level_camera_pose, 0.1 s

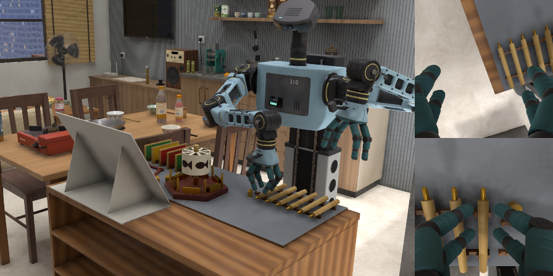R 192 537 1425, -1 100 -1, -73 0 68, 24, tips 19 -20 131, 19 20 131, -19 20 131, -19 -20 131. L 386 353 1239, -17 98 -7, -44 -1 90, 107, tips 19 61 131, 19 -61 131, -19 -61 131, -19 61 131. Base. Camera 590, 0 25 97, 100 -2 0
R548634606499600499427500568024t500500500i500500500m500500500r500500500 L596588560483598493456499590107t500500500i500500500m500500500r500500500 B500500500

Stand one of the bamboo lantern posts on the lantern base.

R549635606500600500428500569024t500499500i500501500m500501500 L597588559484598493456499590107t500501500r500501500
